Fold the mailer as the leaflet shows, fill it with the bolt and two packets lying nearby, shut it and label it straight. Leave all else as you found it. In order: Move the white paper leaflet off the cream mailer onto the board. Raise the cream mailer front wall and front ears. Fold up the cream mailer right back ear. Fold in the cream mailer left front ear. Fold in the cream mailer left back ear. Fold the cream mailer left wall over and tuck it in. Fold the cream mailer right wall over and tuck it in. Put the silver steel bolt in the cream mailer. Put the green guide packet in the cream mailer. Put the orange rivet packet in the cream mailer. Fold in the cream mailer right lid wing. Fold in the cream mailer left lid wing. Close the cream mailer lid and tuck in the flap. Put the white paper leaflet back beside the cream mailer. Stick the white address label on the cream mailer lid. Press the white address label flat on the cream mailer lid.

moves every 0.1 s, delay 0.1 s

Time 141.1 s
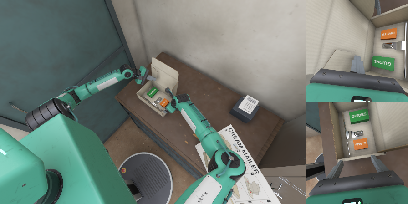C563 R492727357468590530567500574090e540648257 L472714404575565513451568446000e348679355

L486495485500499501510e485497491
L472490470499498503515e470491483
L469484464499497505500e468488483
L475480465500496507523e476490487
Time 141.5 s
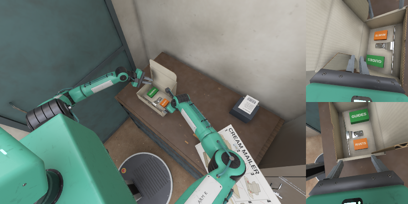C563 R492727357468590530567500574090e540648257 L464711396573567514450566444015e341677351

L491472472501495510500e496497500
L506463480503493512526e517502516
L514458485503492513500e532504527
L516457487503491513526e543503533
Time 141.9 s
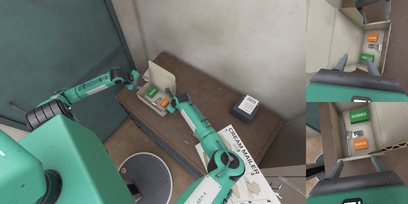C563 R492727357468590530567500574090e540648257 L461698385560577523445560441062e338675351

L515458487504491513500e552502536
L515459488504492513520e560502535
L521464498503493512500e565500532
L527472510502495509500e563497525
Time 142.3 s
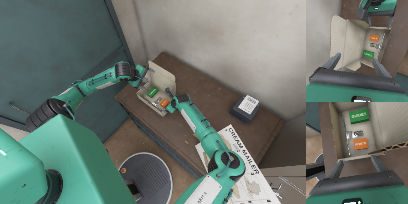C563 R492727357468590530567500574090e540648257 L468679380541585535443553437102e360676365

L528485520501497505500
L525496525500499502503
L517500520
L509500511
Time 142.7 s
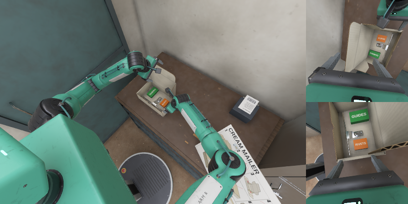C563 R492727357467590530567500574090e540648257 L480674388533587537442550436105e381675372

L504500504
hold
hold
L499516501500500500480
